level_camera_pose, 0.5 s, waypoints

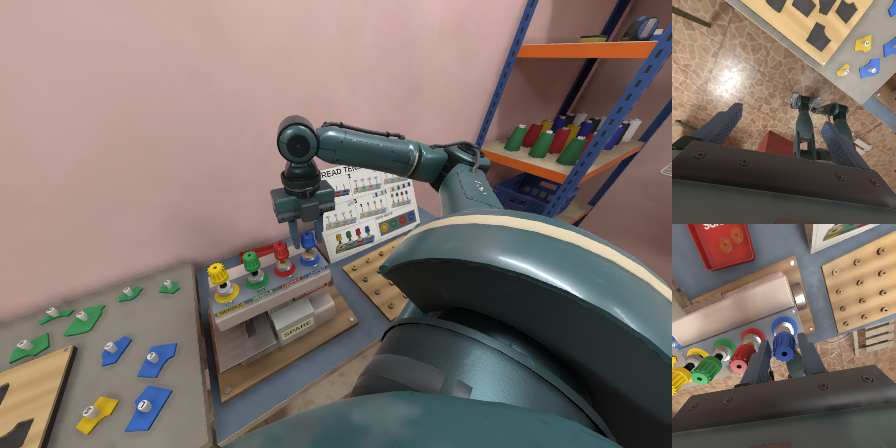R -61 315 363, 0 100 0, 92 0 40, 38. L -436 227 -158, 0 100 0, 63 0 78, 110. Base. Head -51 37. Camera 1339, 0 60 80, 100 0 0
R485579341500600500592500540038 L391557211500600500563500578110 B500500500 E500500

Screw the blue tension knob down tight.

R485579341501600500506500600038 E501500
